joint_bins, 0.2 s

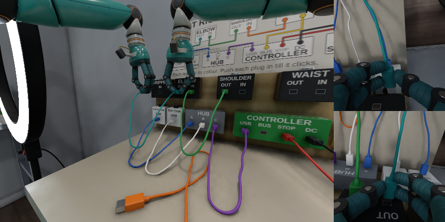R joints 121 42 -68 76 92 -97 -12, 588 -39 185, 12 3 -99, 28 96 6, 8, tips 0 -12 145, 12 13 146, -12 13 147. L joints 117 45 -64 66 95 -97 -80, 620 87 186, 5 -13 -99, 63 77 -7, 8, tips 0 12 144, 12 -13 146, -12 -13 147. Torso joints 389. Base. Head 0 9. Camera 189 0 172, 99 0 -16, 0 -100 0

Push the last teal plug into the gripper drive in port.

128 128 128 124 127 128 124 0 128 128 128 128 128 128 128 128 128 128 128 128 128 128 128 128 0 128 128 128 128 128 128 128 128 128 128 128 128 128 128 128
